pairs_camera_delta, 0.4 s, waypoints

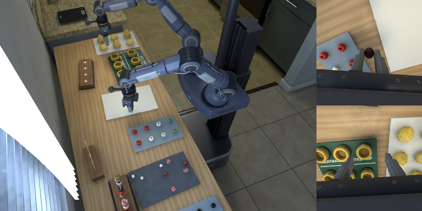R -337 -420 1647, 1 64 77, -36 -72 60, 67. L -146 13 1375, 1 63 78, 15 -77 62, 22. Base. Camera 1191, 0 -63 -78

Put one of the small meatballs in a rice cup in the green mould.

R: position x=-13 y=-5 z=+7 rotation rx=+0.5 ry=+0.0 rz=+0.6 | L: position x=-36 y=-112 z=+93 rotation rx=+0.0 ry=+8.4 rz=+10.6 grip=-1
